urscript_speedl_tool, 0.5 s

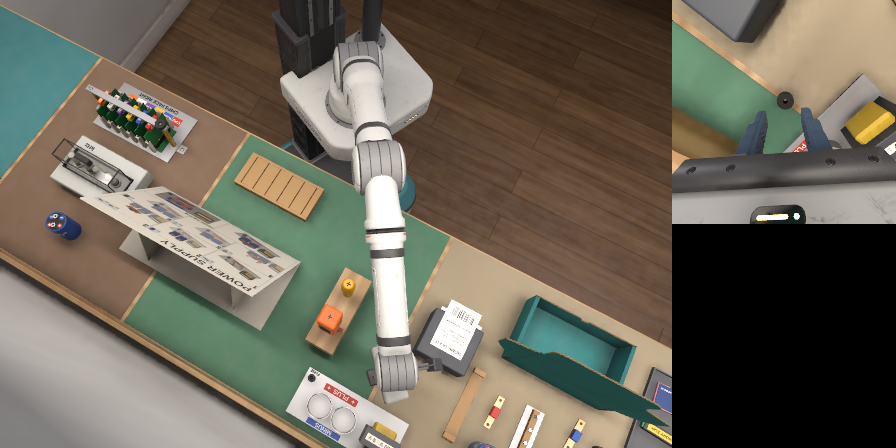R 106 1185 37, 0 100 0, 24 0 -97, 39. Base. Camera 2080, 0 95 31, 100 0 0

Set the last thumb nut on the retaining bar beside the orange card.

speedl(in_tool([-0.001, 0.000, 0.026, 0.00, 0.00, 0.00]), a=5)
rq_move(164)
set_base([0.000, 0.000, 0.000])
